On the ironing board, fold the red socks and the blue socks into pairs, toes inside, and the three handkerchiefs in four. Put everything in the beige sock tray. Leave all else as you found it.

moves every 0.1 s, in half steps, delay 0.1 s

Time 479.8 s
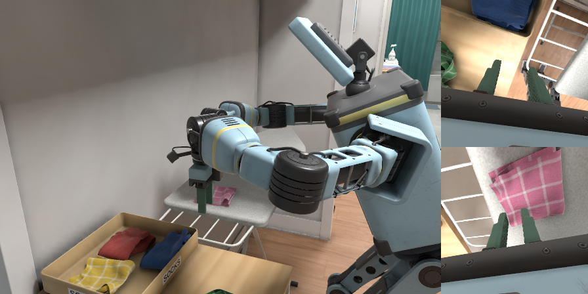C519 R495633532498600495535506593022e552590587 L490622463500600499531501595044e535574401

R532482547501514497500 L501500516
R535482550501516497503 L502502518500498500497
R538484555501520497500e516492562 L502502525
R542486558503524497503e521486567 L503502535
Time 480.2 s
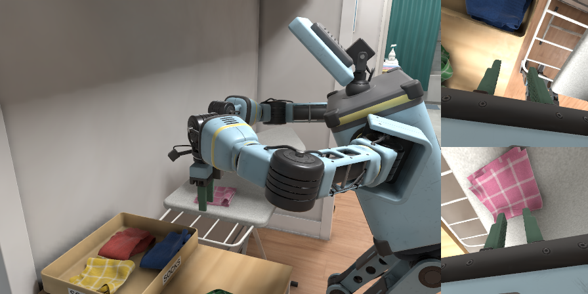C519 R501629542498600496545505589027e555590600 L491622466500600499530500595041e534574403

R546486559503530497500e529484571 L503504549499498503500
R549486560502534499504e534476573 L502508566
R551488561501534497500e537480570 L505510582498498501500
R552490563501536497503 L507514594
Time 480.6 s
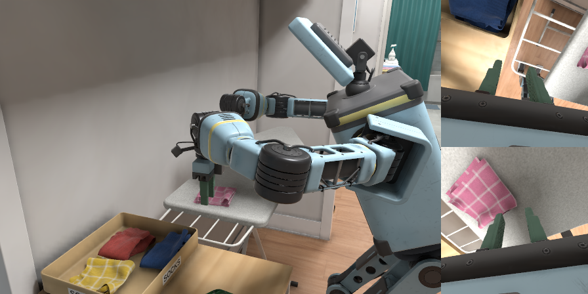C519 R511626555498600498564503577034e561586616 L491623477499600499529502596041e528573410

R554492565501538497500 L506516603498498501500e459488582
R557492566503538497503e548490565 L506516605498498501500
R557492566503536497500e551484561 L507514603498498501500
R554494565501534497500e554490556 L509518596
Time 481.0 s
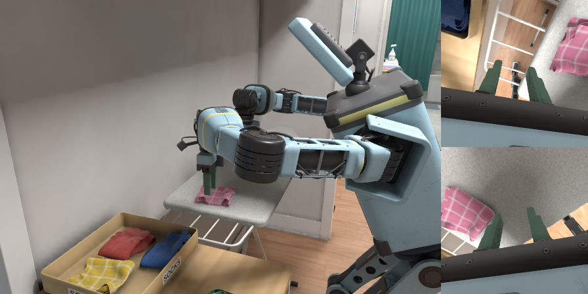C519 R524624570499600499583501556040e571584630 L493627499499600497528504596041e519571428

R551496561501532497500 L509520587
R550496560499530498504 L508522584498498501500
R548498558500528500500 L509524581
R545498555500526500500 L509522575
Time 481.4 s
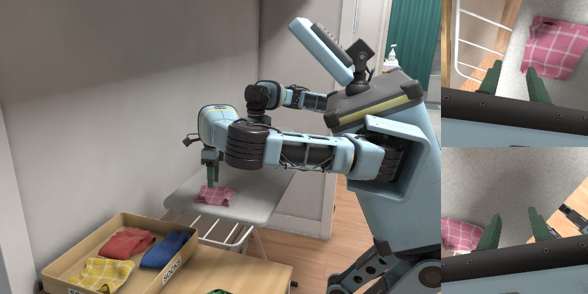C519 R535623584500600499594500533044e584583643 L494631519499600495527505596041e515572447

R540496548501524497500 L509524568
R537498545501522497500 L507524563499500503500
R532498540500518500500 L506522557e504506560
R530500536500516500503 L506520553e506506551
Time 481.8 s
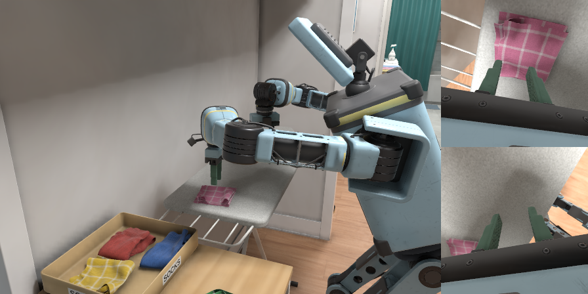C519 R545622595500600500599500515044e596584651 L496636535499600494526506596041e514575463

R527500531500516500500 L506518546500498500500e506508546
R523500526500514500500 L506518538
R518498524500512500500 L505512534
R517500522502510499500 L505514530
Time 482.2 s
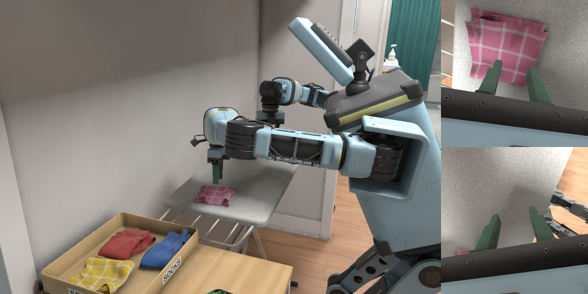C519 R550622602500600499600500503047e605584655 L498640545498600494525507597041e515577474

R517500520502508499500 L505512528498500501500
R514500517500508500500 L503510524
R509500510 L502506514
L499502504
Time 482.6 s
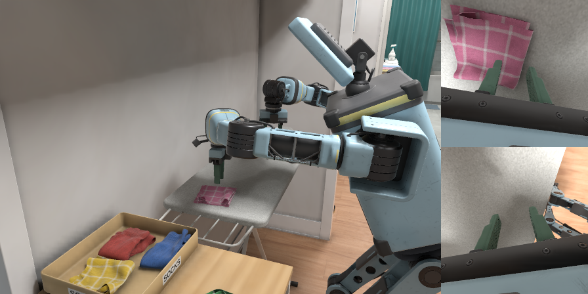C519 R554622606500600500600500496047e611584657 L499643551498600493525508596041e517579481

hold
hold
L501514497
L505526496
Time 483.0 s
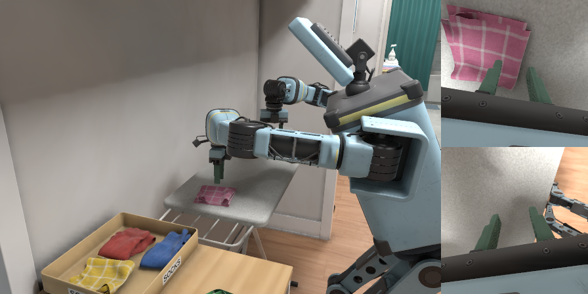C519 R554622607500600500600500495047e612584657 L499643552498600493525507596041e517579481

L505532496
L503528497502502499500
L503518497
hold
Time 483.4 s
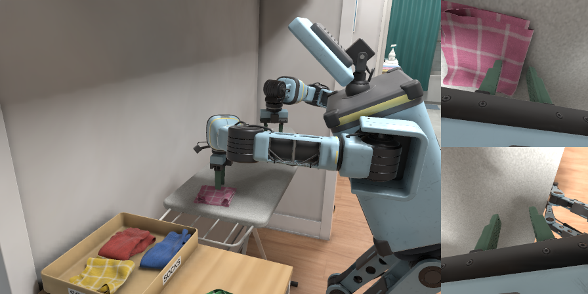C519 R554622607500600500600500495047e612584657 L500650551498600493526507596041e517583480

hold
hold
L498500501
L498502501
L500506500
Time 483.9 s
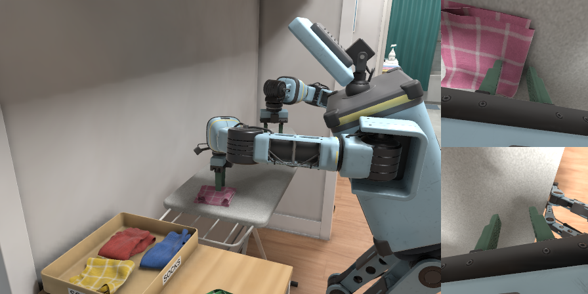C519 R554622607500600500600500495047e612584657 L500650551498600494526507596041e516583480

L500506500
L499506498
L499506498
L502506499
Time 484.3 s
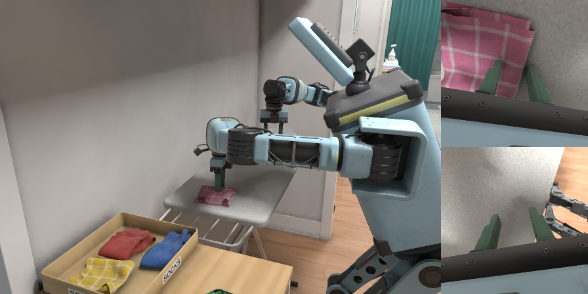C519 R554622607500600500600500495047e612584657 L500652551498600494526507596041e516584480

L500506500
L500506500
L500506500
L500508500
hold
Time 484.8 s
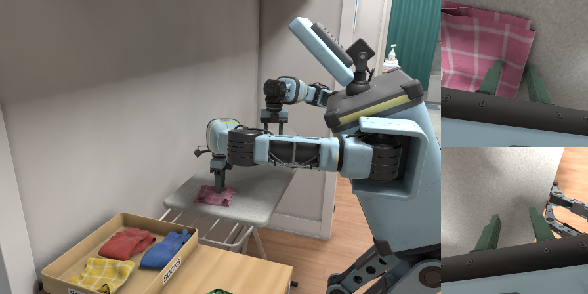C519 R555622607500600500600500495047e612584657 L500652551498600494526506596040e516585480

hold
L500506500
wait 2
L499506498498498501495
L499506496
L498506494498500501495
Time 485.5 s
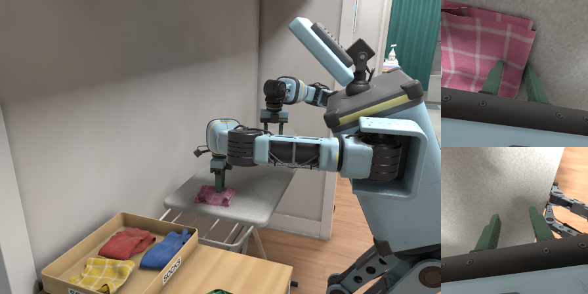C519 R555622607500600500600500495047e612584657 L500652551499600494526506596036e516585480

L498506492
L497504490498500501494
L497506490
L498506492496500501495
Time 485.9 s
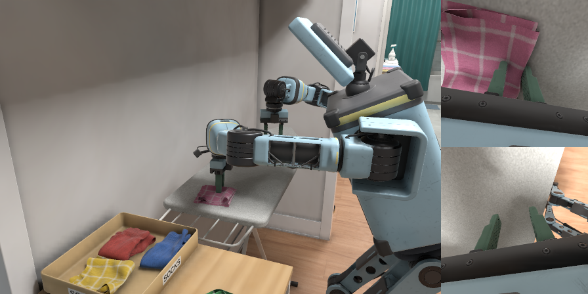C519 R555622607500600500600500495047e612584657 L500652550498600494526506596025e516585479

L498504492
L498506494498500501495
L498506492498500501500
L498504494496500501495
